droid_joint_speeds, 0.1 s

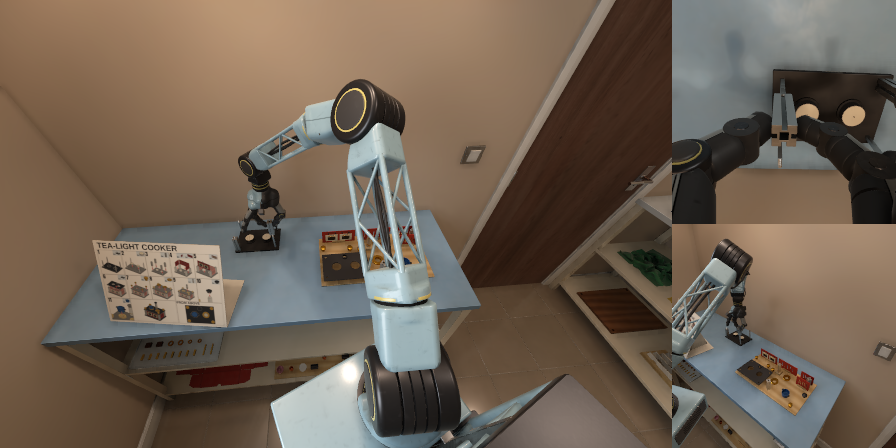R joints 23 48 42 91 -37 54 -36, 790 63 1042, 1 2 -100, 39 92 2, 14, tips 0 -20 176, 30 98 175, 0 17 178, -30 103 174. Torso joints 604. Base. Camera 12 165 1758, 63 -33 -70, -46 -89 0

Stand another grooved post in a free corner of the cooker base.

[0.00, 0.02, -0.02, 0.04, -0.02, -0.05, 0.01, 1.00, 0.000, 0.000, 0.000, 0.000, 0.000, 0.000, 0.000, 0.000, 0.000, 0.000, 0.000, 0.000, 0.000, 0.000, 0.000, 0.00]
